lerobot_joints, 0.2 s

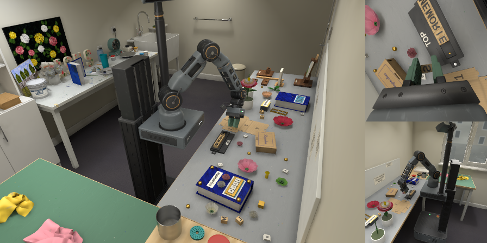R joints -43 38 114 -30 54 1, 367 180 893, 2 -53 -85, -90 36 -25, 25. Torso joints 541. Base. Camera 653 -1017 1677, -39 76 -53, 90 43 -5
{"j1.pos": -42.6, "j2.pos": 37.6, "j3.pos": 113.9, "j4.pos": -29.8, "j5.pos": 54.2, "j6.pos": 1.4, "grip.pos": 27, "t1.pos": 541.1, "forward.pos": 0.0, "left.pos": 0.0, "turn_left.pos": 0.0}

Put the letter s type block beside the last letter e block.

{"j1.pos": -47.7, "j2.pos": 37.9, "j3.pos": 119.6, "j4.pos": -35.3, "j5.pos": 55.6, "j6.pos": -3.0, "grip.pos": 21, "t1.pos": 541.1, "forward.pos": 0.0, "left.pos": 0.0, "turn_left.pos": 0.0}
